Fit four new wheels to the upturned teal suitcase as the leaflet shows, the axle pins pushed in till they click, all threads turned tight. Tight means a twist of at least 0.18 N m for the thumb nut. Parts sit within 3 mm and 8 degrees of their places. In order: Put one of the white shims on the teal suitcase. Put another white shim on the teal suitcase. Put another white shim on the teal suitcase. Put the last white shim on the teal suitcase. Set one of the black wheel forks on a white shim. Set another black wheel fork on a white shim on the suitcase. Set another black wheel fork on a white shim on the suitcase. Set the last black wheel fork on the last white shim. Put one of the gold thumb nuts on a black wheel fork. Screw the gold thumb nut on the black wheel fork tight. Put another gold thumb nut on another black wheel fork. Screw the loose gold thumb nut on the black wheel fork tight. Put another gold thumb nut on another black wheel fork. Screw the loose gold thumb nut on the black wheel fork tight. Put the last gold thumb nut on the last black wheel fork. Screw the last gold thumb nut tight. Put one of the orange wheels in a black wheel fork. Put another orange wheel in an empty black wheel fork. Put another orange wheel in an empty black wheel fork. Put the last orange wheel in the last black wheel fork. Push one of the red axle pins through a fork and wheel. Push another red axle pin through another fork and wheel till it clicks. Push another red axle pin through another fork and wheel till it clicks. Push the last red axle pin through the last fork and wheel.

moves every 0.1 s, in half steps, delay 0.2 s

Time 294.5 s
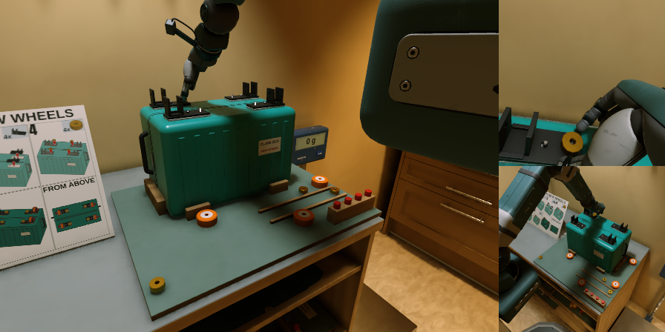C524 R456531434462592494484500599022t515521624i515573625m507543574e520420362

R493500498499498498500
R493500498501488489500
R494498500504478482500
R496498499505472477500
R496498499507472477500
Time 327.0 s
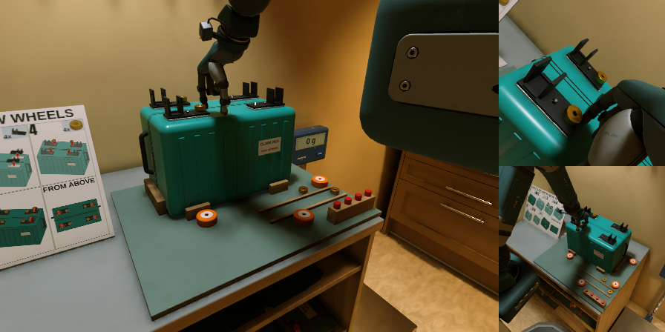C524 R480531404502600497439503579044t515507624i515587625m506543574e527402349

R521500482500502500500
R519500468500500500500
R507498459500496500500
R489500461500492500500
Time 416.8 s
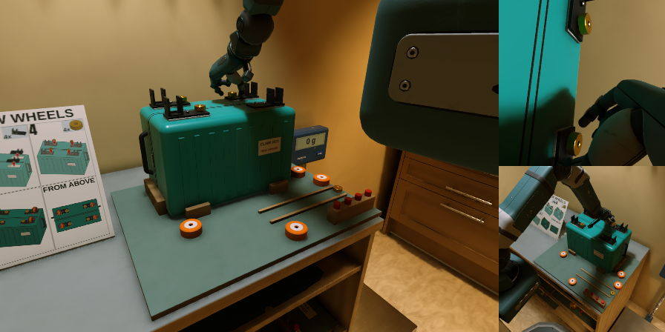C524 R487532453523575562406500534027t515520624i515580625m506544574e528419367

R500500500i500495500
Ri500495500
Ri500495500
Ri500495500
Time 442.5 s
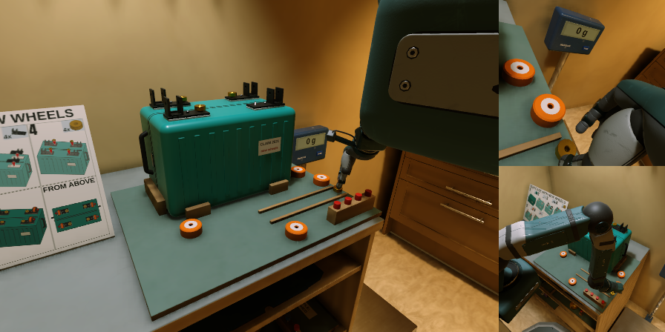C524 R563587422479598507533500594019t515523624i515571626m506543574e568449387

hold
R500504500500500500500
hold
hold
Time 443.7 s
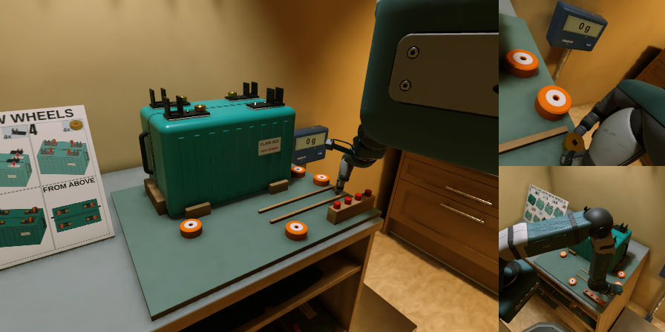C524 R563591422479598507533500594011t515527625i515563626m506543574e568452387

Rt501514496i502488496
Ri502488496m500500497
Rm500500497
Rm500500497
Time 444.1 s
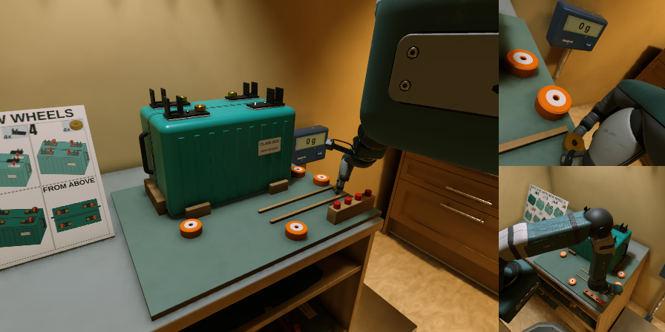C524 R563591422479598507533500594010t515528624i515562625m506543572e568452387

Rm500500497
R500496500
R500486500m500500497
R500470500
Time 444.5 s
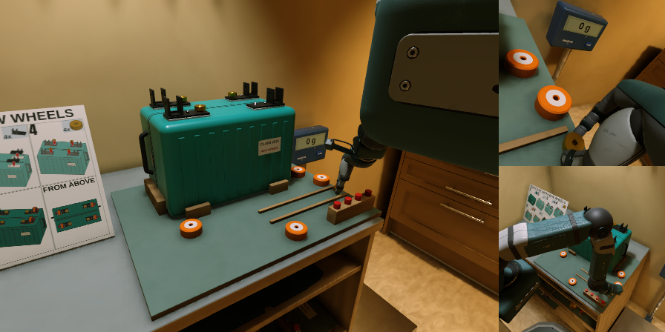C524 R563591422479598507533500594010t515528624i515562625m506544568e568452387

R498454501m500500497
R496440499
R491424499500498500500
R485410499500496500500m500501498
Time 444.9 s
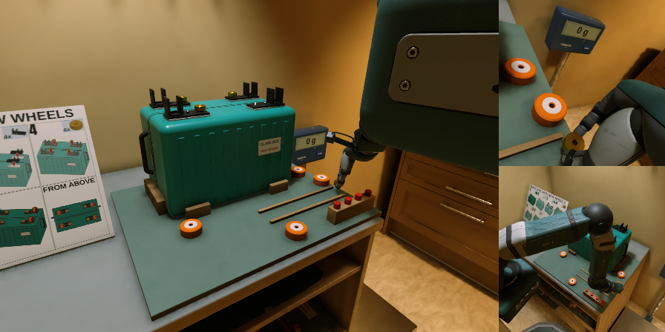C524 R563583423479598507533500594010t515529624i515562625m507544565e567443386

R477402499500494500500
R470398498500492500500
R462398500500492500500
R456400500498490501500
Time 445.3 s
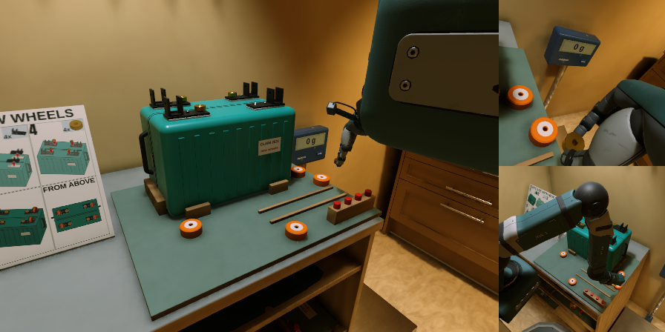C524 R560564422479598507530500595010t515529624i515562625m507545563e564424378

R448404501498488501500
R442408503500486500500
R434414505500484500500
R427418508500484500500
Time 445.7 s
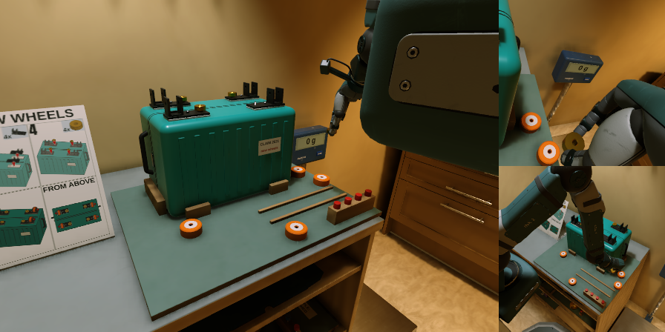C524 R550543422479598505523500597010t515529624i515562625m507545563e559406365

R419424510500482500500
R416430514500482500500
R411440517500482500500
R407452519500482500500
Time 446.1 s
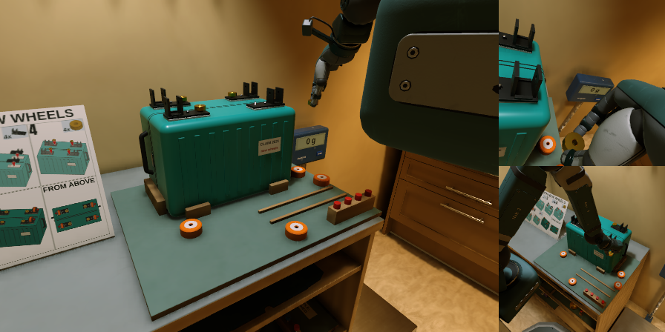C524 R535527423479598503510500599010t515529624i515562625m507545563e553396354

R415476523500484500500
R430496524500488500500
R457504517
R483502506501498502500
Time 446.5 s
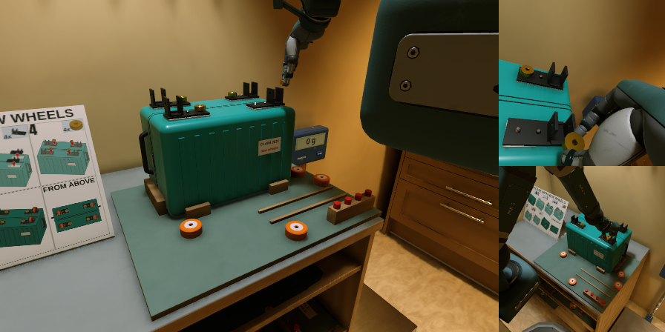C524 R518519427479598500498500600010t515529624i515562625m507545563e547396352

hold
R499500498
R494502500500498500500
R470518498498494501500
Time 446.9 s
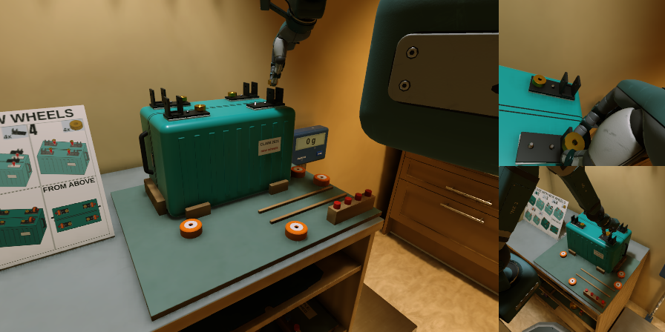C524 R515519429478598499496500600010t515529624i515562625m507545563e547397353

R447532495498490501500
R447536495498490501500
R463530496498494501500
R482522496
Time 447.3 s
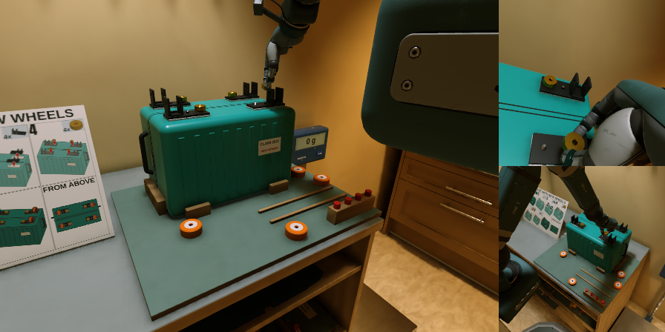C524 R507524428478598497492501600010t515529624i515562625m507545563e542401356

R492514496500498500500
R496512499
R498510501
R500510500
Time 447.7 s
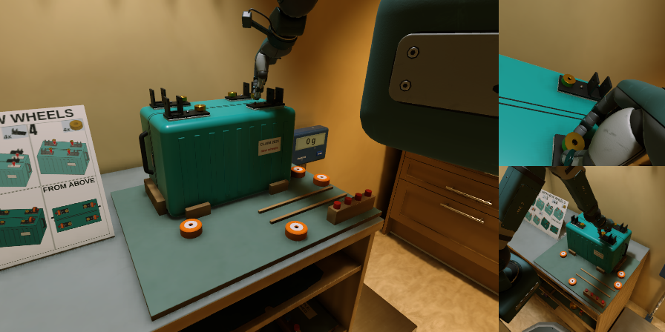C524 R504528427478598496489502599010t515529624i515562625m507545563e540403358

R502510499
R500506500
hold
hold
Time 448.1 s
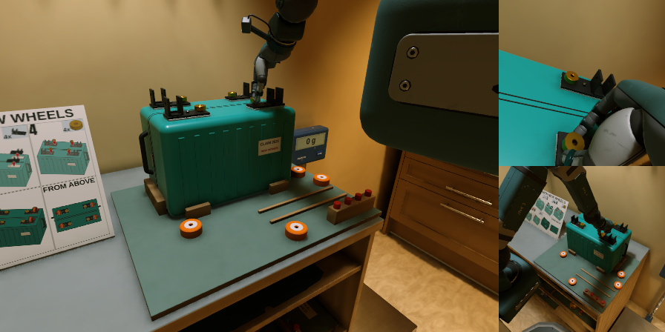C524 R504530427478598496489501599010t515528624i515562625m507545563e539404359

Rt501510498i501491498
Rt500503499i500497499
Rt500499500i500501500
Rt500497500i500503500
Rt500495500i500505500
Rt500483500i500519500m500499505
Rt500481500i500522500m500499506
Ri500516500m500500507
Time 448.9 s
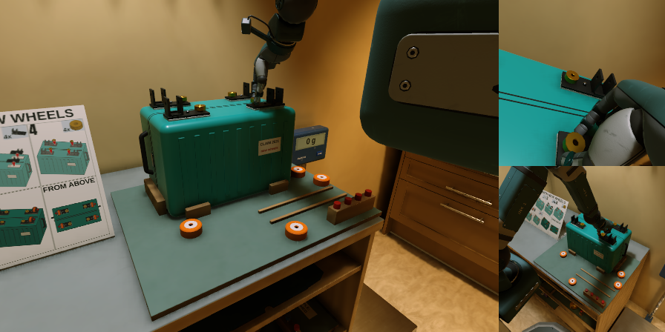C524 R504530427478598496489502599017t515524624i515567625m507545563e539404359

Ri500507500m500500506
Rm500500505
hold
Rm500500502
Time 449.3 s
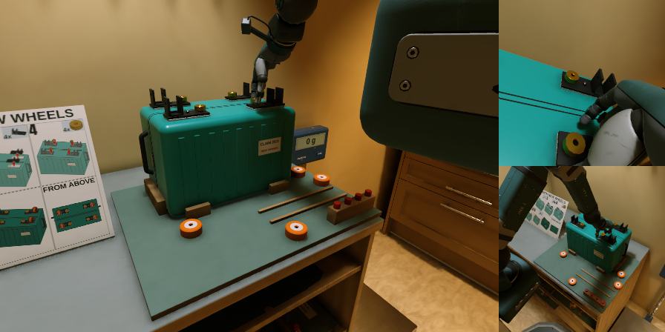C524 R504530427478598496489501599043t514507624i515586626m507544571e539404359

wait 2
R499500498500498500500
R500498494501488491500
R499496490503478484500
R498496488504472480500
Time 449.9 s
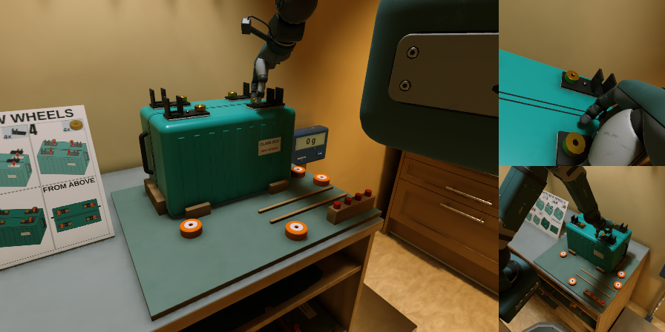C524 R504530427479598496488501599044t515506624i515587626m507544574e539404359

R499498490504470480500
R499500492502470480500
R502500493502474482500
R517500488501486489500
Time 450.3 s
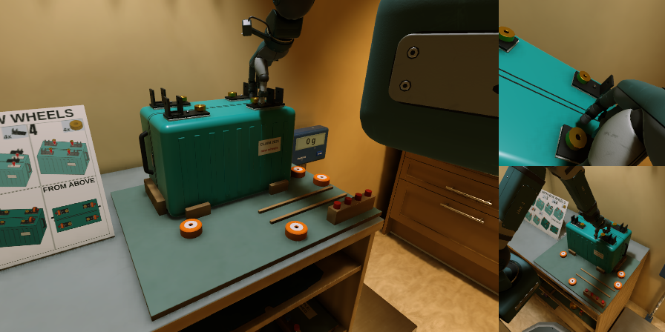C524 R504530425494600496468502595044t515506624i515587626m507544574e539403357

R530500482501498496500
R533500474
R527502468500502500500
R511500465
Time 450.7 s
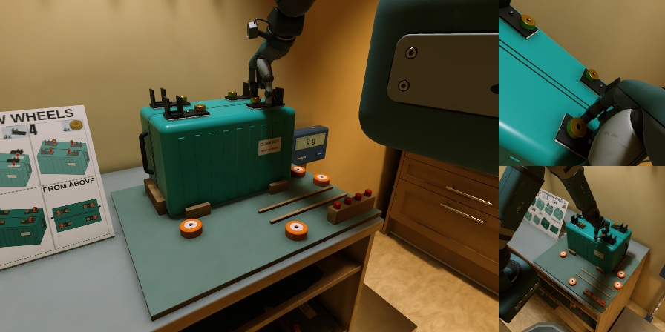C524 R508530422501600497461503592045t515506624i515588625m507544574e541401356

R499500465498498501500i501495500
R482500470500494500500i502494500
R470500479500492500500i503495500
R463502496500492500500i503499500
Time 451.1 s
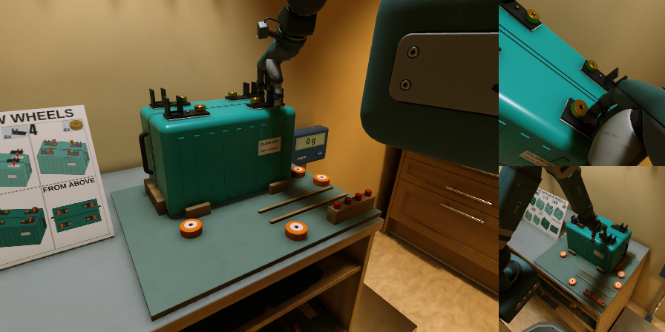C524 R511530416501600497461503592044t515506624i513587625m507544574e541399353

R464502512
R474502524i501503500
R487500532i500505500
R501500534500502500500i500507500
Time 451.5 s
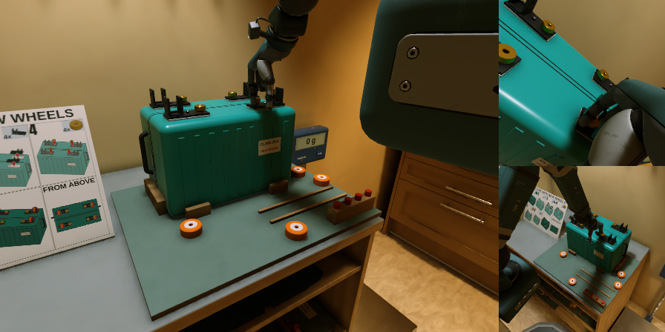C524 R505530415501600497457503590041t515506624i516581625m507544574e538400354

R515500531500506500500i499507500
R527500518500508500500i498506500
R535500505500508500500
R532500489i498500500
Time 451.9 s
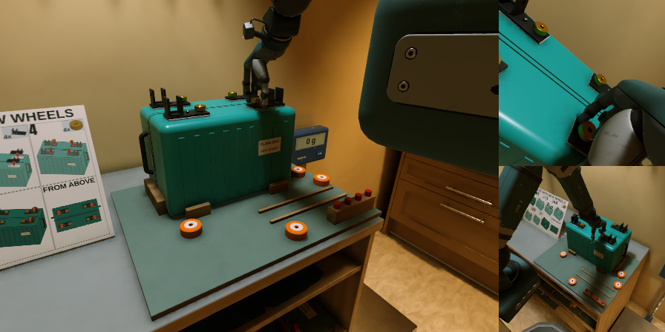C524 R505530421501600497459503591045t515506624i517589625m507544574e539402356

R526500476i498497501
R513500468i499495501
R499500466498498501500i500492501
R484500472500494500500i502490501
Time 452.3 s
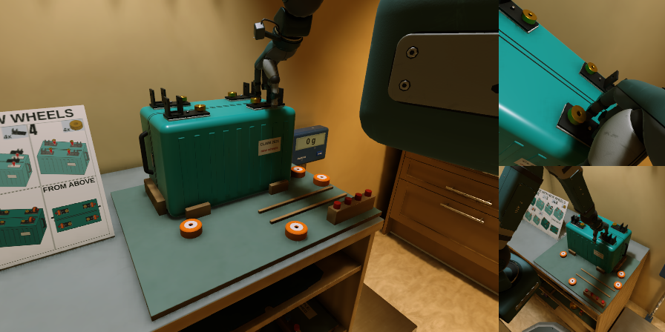C524 R511530419501600497461503592048t515506624i513595625m507544574e541400355

R470500481500492500500i504492501
R463502496499492498500
R463502510499494498500i503500500
R472500524500496500500i502503500
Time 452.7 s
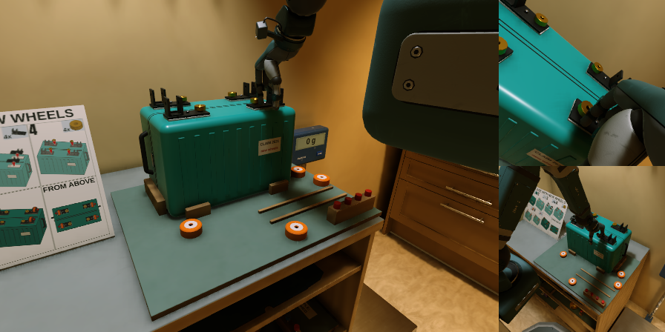C524 R508530414501600497459503591042t515506624i514582626m507544574e540399353

R485500530500500500500i501505500
R500500532500504500500i500506500
R516500528500506500500i499505499
R527500518500508500500
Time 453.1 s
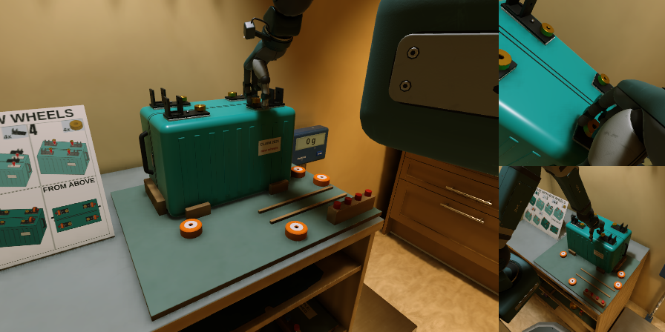C524 R503530418502600497457504590042t515506624i518583626m507544574e538402355

R535500505500508500500i498502499
R534500488i498499500
R526500478i498496500
R515500482500502500500i499494501
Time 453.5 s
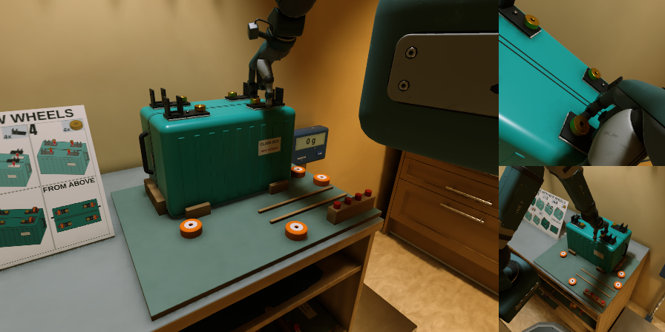C524 R508530421501600496461504592047t515506624i516592625m507544574e541401356

Ri500493501
Ri501493501
hold
R497500497
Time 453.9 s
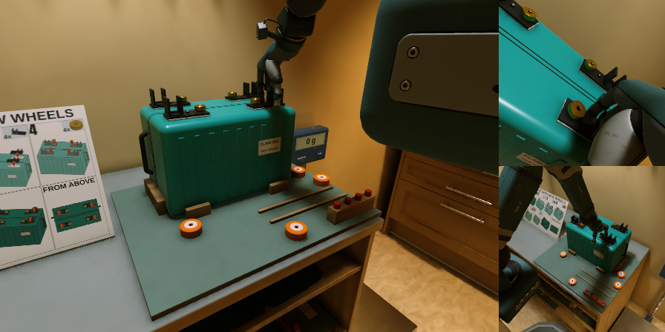C524 R511530419501600497462504593044t515506624i514587625m507544574e542400355

R497500484500498500500
R493500473500496500500i501499500
R483498474500494500500i502500500
R471500482500492500500
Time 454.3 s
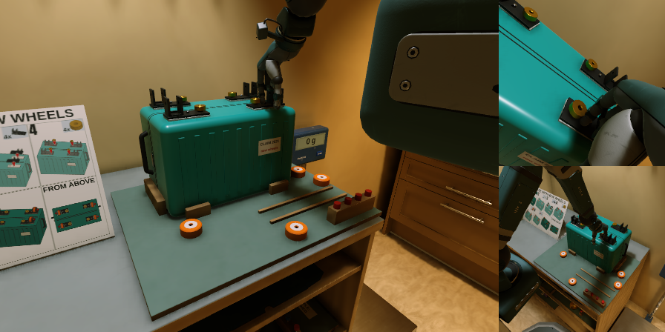C524 R511530417501600496462504592043t515506624i514585625m507544574e541399354

R465500497500492500500i502502500
R468500511500494500500i501504500
R475500525i501505500
R487500532500500500500i500506500
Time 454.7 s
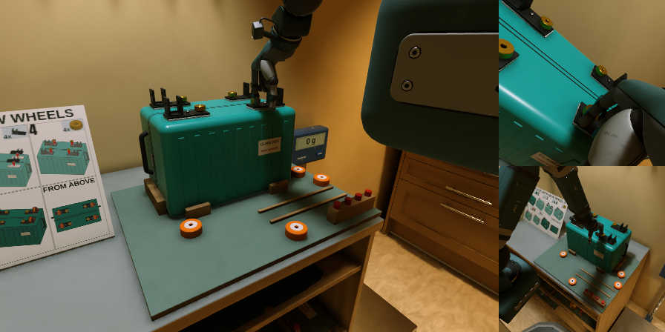C524 R506530414502600497457504590042t515506624i516582625m507544574e539400353

R501500534500504500500i499507500
R515500531500506500500i498507500
R529500518500506500500
R535500503500506500500i498501500
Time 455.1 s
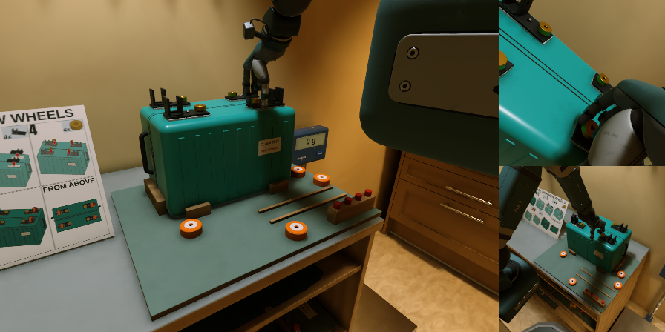C524 R504530420502600497458504591044t515507624i517588626m507544574e539402356

R532500487500506500500i499498500
R524500477i499496500
R511500471500500500500i500494500
R499500466500496500500i501493500
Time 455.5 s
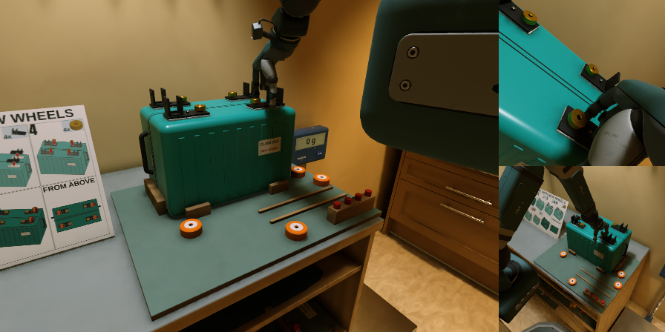C524 R510530420501600496462504592047t515506624i514593625m507544574e541400355

R484500472500494500500i502493500
R470500481500492500500i503494500
R463502498500492500500
R466502512500494500500i502501500
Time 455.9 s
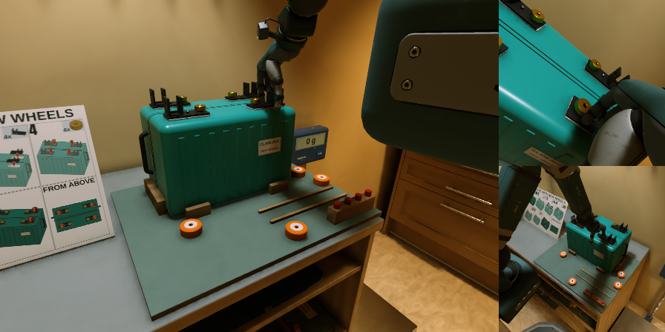C524 R510530414501600497460504592043t515506624i514584625m507544574e540399353

R474500524i501503501
R487500530i500506501
R501500534500502500500i500508500
R515500531500506500500i499508500
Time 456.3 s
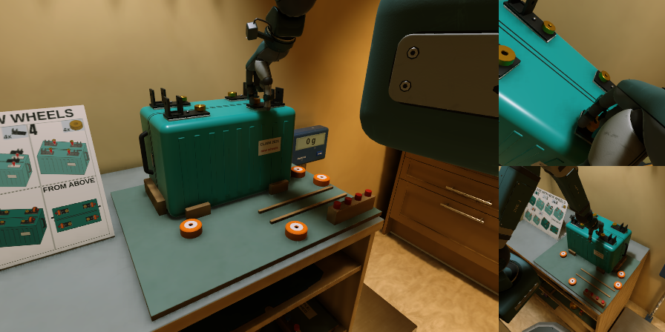C524 R504530417502600497457503590040t515506624i517580625m507544574e538401355

R528500520500508500500i498508500
R538500506500508500500i498504500
R534500488500506500500i498500500
R524500477i498497500
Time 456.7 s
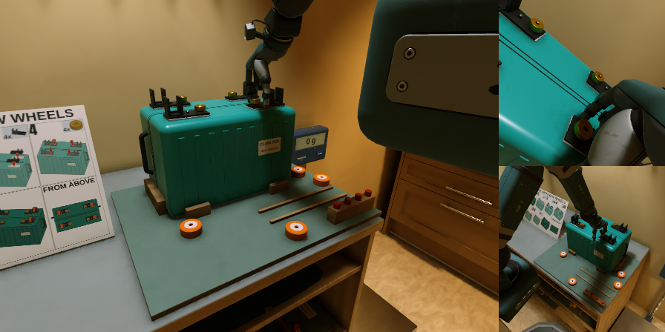C524 R507531421502600497460504591046t515507624i516591626m507544574e540402356

R511500469500500500500i499495500
R499500466500496500500i500493500
R484500472500494500500i502491500
R470500481500492500500
